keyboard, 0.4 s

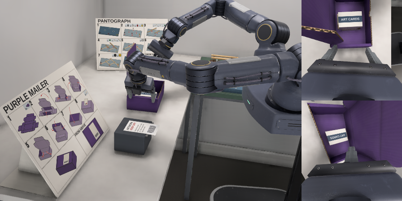R 12 528 1497, -53 84 -7, -83 -50 23, 0. L -14 605 1334, 12 86 50, 96 3 -28, 91. Base. Camera 677, 2 42 91, 100 -4 0

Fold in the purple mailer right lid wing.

R> a19 r72 s15 i3 e3 l10
